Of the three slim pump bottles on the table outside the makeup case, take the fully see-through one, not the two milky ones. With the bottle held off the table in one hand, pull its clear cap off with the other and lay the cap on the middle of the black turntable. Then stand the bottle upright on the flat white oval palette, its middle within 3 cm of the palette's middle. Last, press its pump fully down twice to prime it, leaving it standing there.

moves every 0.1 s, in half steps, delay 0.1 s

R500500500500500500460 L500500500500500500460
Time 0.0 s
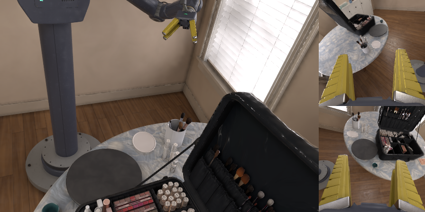C536 R416612361583554516527487404110e306593411 L539602519477547415407516533110e516612638

R504502502500500500460 L502502496500500500460
R507504503500500500460 L502504492502500501460
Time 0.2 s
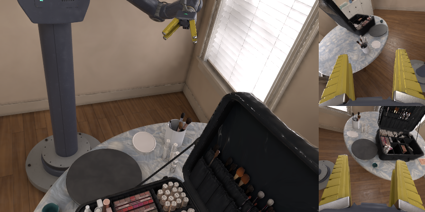C536 R417612361583554516527487404110e306593411 L539603519477547415407516533110e516612638

R521514512502502496500 L505508476504498500500
R537524524503504495460 L509516453507498499460
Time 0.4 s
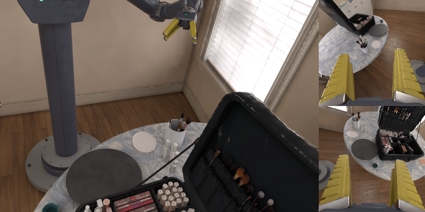C536 R419613362583553516526488404098e307594411 L539603517478548415407515533096e518611637

R556536536503508493460 L511524430509498500460
R569544542504510491460 L515530414512496499460
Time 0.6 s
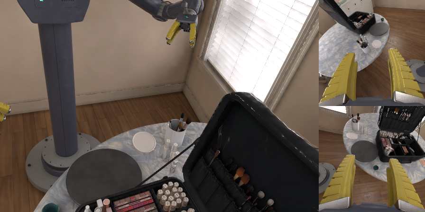C536 R424616366585551514523488403072e308598412 L541606509478551417407514533070e524608633

R572548544505508489470 L515530409512496499472
R567544541504508491500 L517528415512496499500
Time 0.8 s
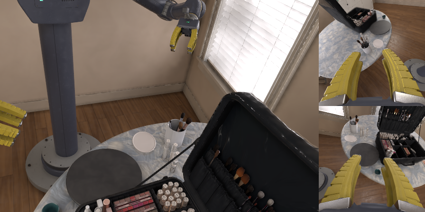C536 R430620369587548513521489403051e310601413 L542609502479554419406513533050e528605630

R561540538504508491500 L515526423512496499500e557462436
R556536536504508491500 L512524428510496498500e547468438
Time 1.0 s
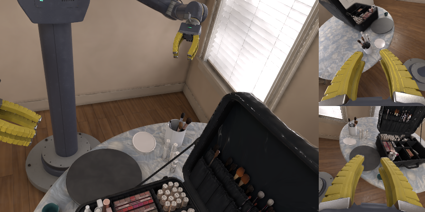C536 R439626375589544511517490402042e314609415 L544612491480559421406512532043e538599619

R552536534503506493500 L512522433509496500500
R552536534503506493500 L514522434509496500500
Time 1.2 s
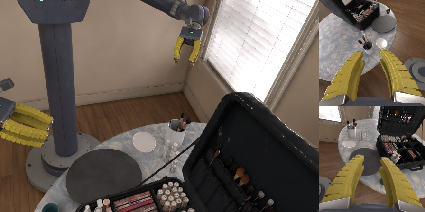C536 R445630378590542509514491401042e317613416 L545615484481561423406511532043e542597612

R560540538504508491500 L514526425510496498500
R565546545505508489500 L513530413510496498500
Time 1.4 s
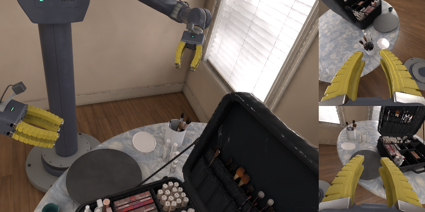C536 R449633381591540508512492401042e319615417 L546617478482563425405510531043e543599608

R568550548505510489500 L516530408512494499500
R571552550505510489500 L515532403514494498500
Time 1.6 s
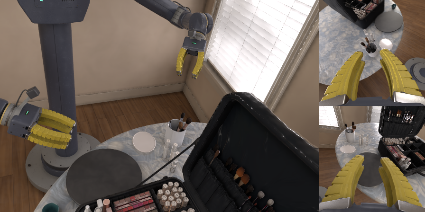C536 R459639387594535505508494400042e326624422 L548621466484567428405509530043e546604591

R573554551505510489500 L516532401514494498500
R571554550507510490500 L514534402514494498500
